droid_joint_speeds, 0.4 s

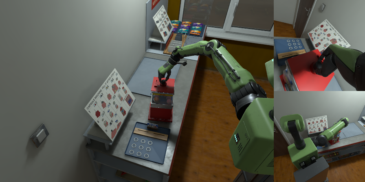R joints -53 101 51 54 81, 384 -640 338, 0 0 -100, 90 44 0, 12, tips 12 29 124, 18 69 126, 7 44 70, -10 41 62. Torso joints 912. Base. Camera 447 433 1210, 9 -73 -67, -99 -10 -2

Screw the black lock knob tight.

[0.00, 0.00, 0.00, 0.00, 0.00, 0.79, -0.009, -0.039, 0.007, -0.003, 0.039, 0.007, 0.000, 0.000, 0.000, 0.000, 0.000, 0.000, 0.000, 0.000, 0.000, 0.000]
